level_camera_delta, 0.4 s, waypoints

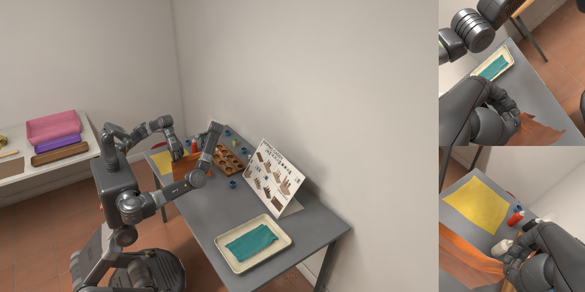R -103 998 1374, 0 100 1, -49 -1 87, 0, tips 15 43 122, 21 57 125, 4 56 124, -13 53 122, -28 54 109. L -283 997 1273, 2 100 -2, -49 2 87, 0, tips 17 -46 122, 21 -59 125, 4 -57 124, -13 -54 122, -27 -55 109. Base. Camera 1281, -1 58 81, 100 2 0

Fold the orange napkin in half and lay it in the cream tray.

R499500501t502510496i499493498m500498499r500500500l500500500 L499500501t500492497i500509497m499502499r500500500l500500500 B501491500
